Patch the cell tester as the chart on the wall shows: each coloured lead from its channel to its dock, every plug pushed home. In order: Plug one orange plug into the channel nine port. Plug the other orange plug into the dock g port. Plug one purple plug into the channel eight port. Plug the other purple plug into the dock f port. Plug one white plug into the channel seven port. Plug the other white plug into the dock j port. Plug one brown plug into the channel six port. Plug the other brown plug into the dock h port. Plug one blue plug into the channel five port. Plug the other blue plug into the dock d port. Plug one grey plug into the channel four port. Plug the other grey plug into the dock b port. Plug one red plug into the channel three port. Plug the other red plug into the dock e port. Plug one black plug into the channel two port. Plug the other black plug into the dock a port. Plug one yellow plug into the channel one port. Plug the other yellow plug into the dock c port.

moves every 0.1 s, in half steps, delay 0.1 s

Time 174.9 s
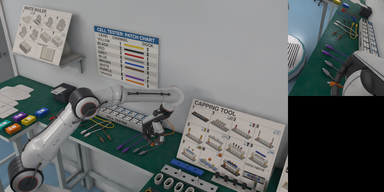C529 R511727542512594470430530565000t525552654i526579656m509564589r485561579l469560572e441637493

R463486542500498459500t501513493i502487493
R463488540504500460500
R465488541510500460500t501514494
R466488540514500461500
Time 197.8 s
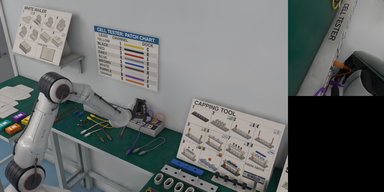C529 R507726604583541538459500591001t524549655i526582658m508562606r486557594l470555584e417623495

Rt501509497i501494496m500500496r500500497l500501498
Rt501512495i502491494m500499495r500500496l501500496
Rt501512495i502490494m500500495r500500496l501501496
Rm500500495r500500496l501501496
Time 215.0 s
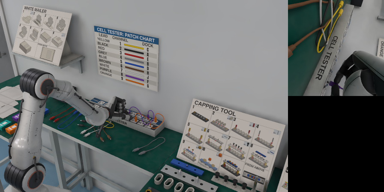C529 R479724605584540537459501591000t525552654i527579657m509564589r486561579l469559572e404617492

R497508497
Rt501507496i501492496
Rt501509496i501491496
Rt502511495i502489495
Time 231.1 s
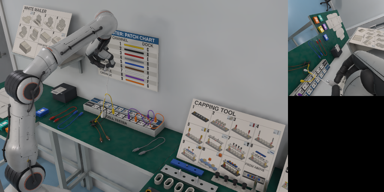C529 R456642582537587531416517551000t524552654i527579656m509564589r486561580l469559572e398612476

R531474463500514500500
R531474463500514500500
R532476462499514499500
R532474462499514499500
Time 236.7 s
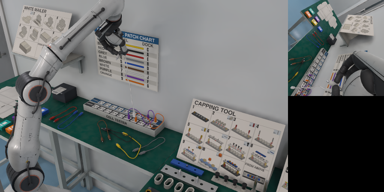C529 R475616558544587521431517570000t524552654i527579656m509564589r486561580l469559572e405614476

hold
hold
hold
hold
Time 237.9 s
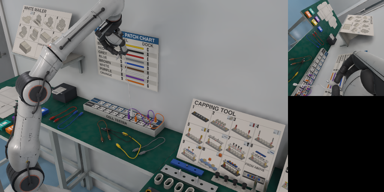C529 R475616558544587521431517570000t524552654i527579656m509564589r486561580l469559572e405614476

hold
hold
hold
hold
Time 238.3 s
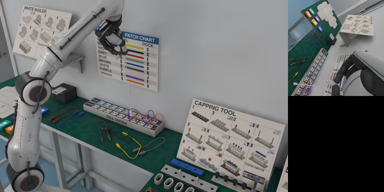C529 R475616558544587521431517570000t524552654i527579656m509564589r486561580l469559572e405614476

hold
hold
hold
hold
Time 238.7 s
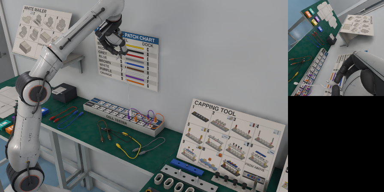C529 R475616558544587521431517570000t524552654i527579656m509564589r486561580l469559572e405614476

hold
hold
hold
hold
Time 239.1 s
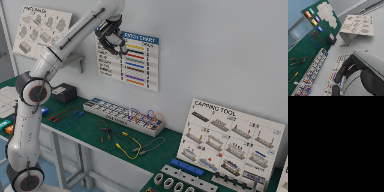C529 R475616558544587521431517570000t524552654i527579656m509564589r486561580l469559572e405614476

hold
R499502499
R494522495496500507500
R487548488491500513500
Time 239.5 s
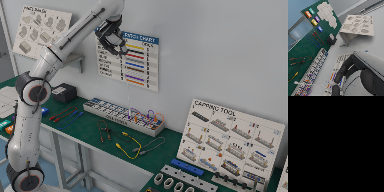C529 R475616558544587521431517570000t524552654i527579656m509564589r486561580l469559572e405614476

R482576484488500519500
R475596480484500523500
R474610478481502529500
R474612481480502528500
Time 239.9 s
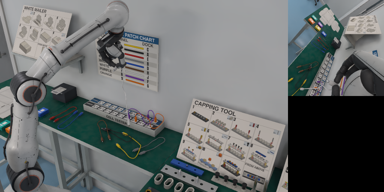C529 R471633554532594513429515569000t524552654i527579656m509564589r486561580l469559572e401612473

R485612502478500518500
R495606528480500501500
R508588551484504479500
R514564559491506462500
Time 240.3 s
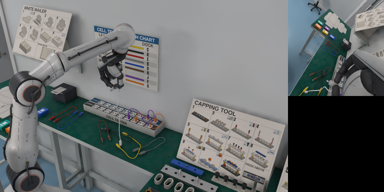C529 R467658554521598498428517567000t524552654i527579656m509564589r486561580l469559572e401612474

R514548559501508455500
R513542556508510453500
R515536549514510456500
R515536546520510458500
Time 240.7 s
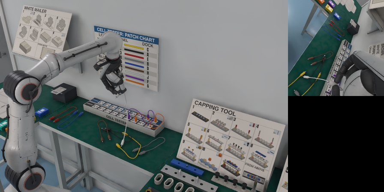C529 R472671566548587491442540571000t524552654i527579656m509564589r486561580l469559572e396612474

R514534543524508462500
R513534542528508466500
R514534540531506469500
R514534540534504472500
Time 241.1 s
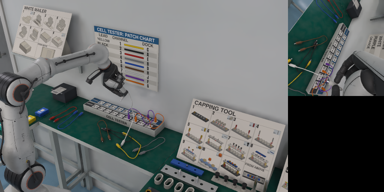C529 R476679577570572497460543581000t524552654i527579656m509564589r486561580l469559572e390611469

R514532540536502476500
R516532539535500480500
R516530536530496482500
R514528532525492482500
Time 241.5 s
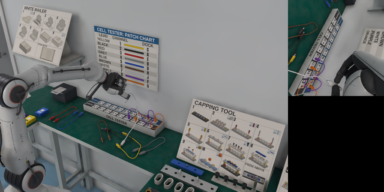C529 R480686586581558509469528591000t524552654i526579656m509564589r486561580l469559572e388610467

R512524528519488482500
R514522526515486484500
R518522528515488484500
R523526535519490488500
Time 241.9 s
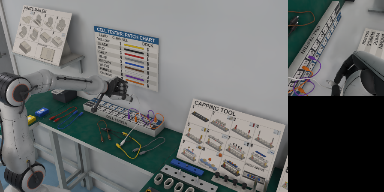C529 R483692593586546522466519592000t524552654i526579656m509564589r486561580l469559572e390611470

R534534543528492493500
R549542548532492497500
R547562543523494502500
R537574531510496504500
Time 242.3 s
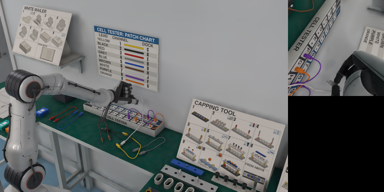C529 R490699603586537535461504592000t524552654i526579656m509564589r486561580l469559572e399613480

R520572516502496504500
R509556505497498506500
R503530500
hold
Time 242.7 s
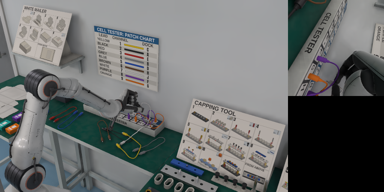C529 R495715608584540538459500591000t524552654i526579656m509564589r486561580l469559572e408618491

hold
hold
R499498499
hold
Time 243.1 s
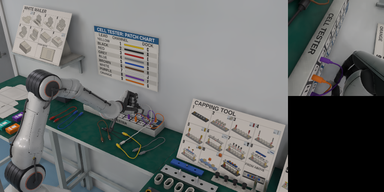C529 R495716608583540538459500591000t524552654i526579656m509564589r486561580l469559572e409619492

hold
hold
hold
hold
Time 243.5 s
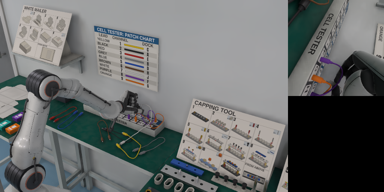C529 R495716608583541538459500591000t524552654i526579656m509564589r486561580l469559572e409618492

hold
hold
hold
R497514500
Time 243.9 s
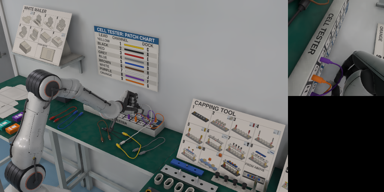C529 R495716608583541538459500591000t524552654i526579656m509564589r486561580l469559572e409618492

R497528500
R497530500
R499522499
R500514500
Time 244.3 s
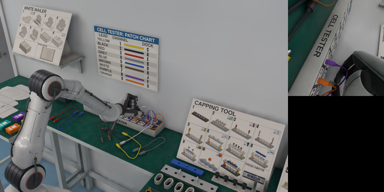C529 R495721608583541538459500591000t524552654i526579656m509564589r486561580l469559572e410620494

R503508503
R507500507
R510498510
R510498507
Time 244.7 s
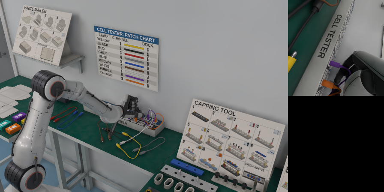C529 R496723609583541538459500591000t524552654i526579656m509564589r486561580l469559572e412621496

R506500503
R501502501
R500504500
R497506497
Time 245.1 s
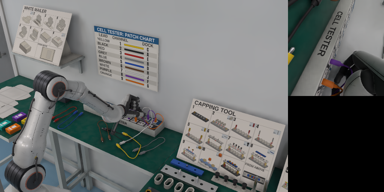C529 R497724611583541537459500591000t524552654i526579656m509564589r486561580l469559572e413622497

R497506497
hold
hold
hold
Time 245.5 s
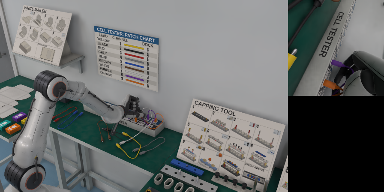C529 R497724611583540538459500591000t524552654i526579656m509564589r486561580l469559572e413622497

R494504495t502514494i502486493
R490504493t503515493i503485492
R490506493t503516493
R494508495
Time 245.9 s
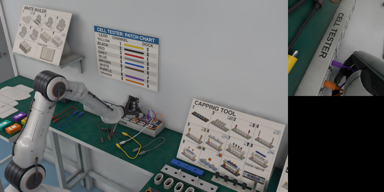C529 R496725610583540538459499591000t523553654i527579657m509564589r486561580l469559572e413622497

R497514494
R498518493t504516492i500483490
R498522490
R497524492
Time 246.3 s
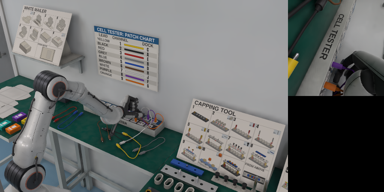C529 R496725611583540538459499591000t521554654i529579657m509564589r486561580l469559572e413622498

R498524493
R500524494
hold
hold
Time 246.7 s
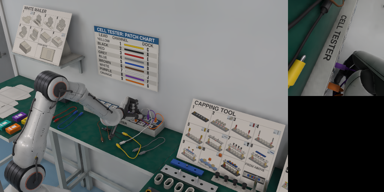C529 R496727610583540538459499591000t521554654i526579657m509564589r486561580l469559572e414623498

R498512496t505514493i503485491m500500502r499500501l500500501
R500508497t504506497i501494495m500499507r500499502l501499502
R500504497t504497500i500504499m500499507r500498507l501498506
R500500497500502500500t503493501i499507500m500499508r500497512l501498506
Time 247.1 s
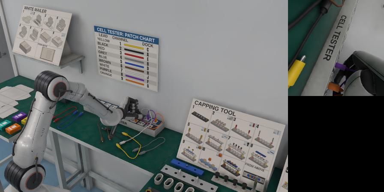C529 R496727610583540538459499591000t521553654i526579657m509563592r486560581l469559573e413623498

R499496499t503493501i499507500
R497486497t501494501i499504500r500499506l500499502
R487468493497502500500t501496501i500501500m500500503l500500502
R474450487492504500500m500500503l500500502
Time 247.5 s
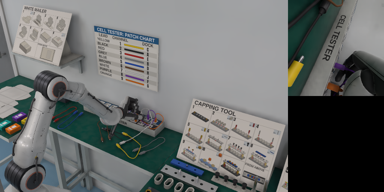C529 R495726610584541537460499592007t525546654i525587656m509562599r486557593l469557580e413622497

R458446478480506504500t500501500m500500503l500500502
R448456471472508512500i500499500m500500503l500500502
R449468469474510517500t500503499m499500503
R458478472480510519500l501499502
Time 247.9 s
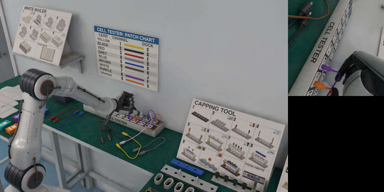C529 R488717605583548528463510592008t525545655i525587657m509562603r486557594l469557582e403616488

R465486476482508522500
R469486474485508525500m500500501
R471486470483508525500
R469486466478506526500
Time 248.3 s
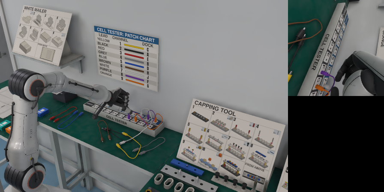C529 R479714599577562515467518593006t525547654i525587657m509562605r486557594l470556584e397613482

R467486459476504532500
R468486452476502538500
R472488447476500543500
R479492443476498549500
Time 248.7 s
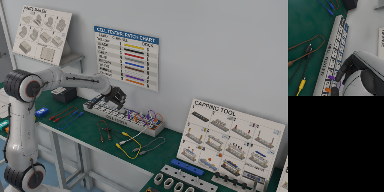C529 R472712589561579502464526590006t525547654i525587657m509562605r486557594l470556584e396612479

R491496440479500555500
R500500438485502560500
R517510434491506563500
R533520438495508564500
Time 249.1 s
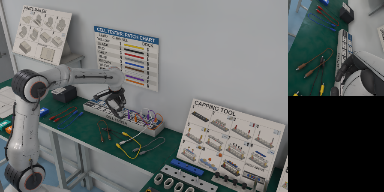C529 R466712576527596490453522586006t525547654i525587657m509562605r486557594l470556584e403614481

R548532451501510558500
R555542467502510548500
R547548481498508531500
R537548493496506516500
